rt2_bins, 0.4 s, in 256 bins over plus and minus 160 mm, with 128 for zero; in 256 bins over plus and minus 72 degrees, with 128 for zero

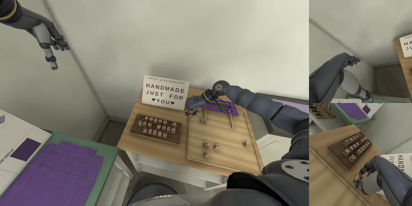R 468 -305 87, -1 0 -100, 22 98 -1, 5, tips 15 33 124, 16 60 125, 7 45 63, -10 43 56, -22 41 51. L 537 202 475, 0 0 -100, -100 0 0, 96, tips 15 12 123, 21 -106 124, 4 -106 125, -13 -107 122, -28 -104 102. Base. Camera 125 -17 666, 63 -13 -77, -21 -98 0

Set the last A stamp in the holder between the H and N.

0 127 186 128 124 139 206 255 128 128 128 128 128 128 128 128 128 128 128 128 128 128 128 128 128 128 128 128 128 0 128 128 128 128 128 128 128 128 128 128 128 128 128 128 128 128 128 128
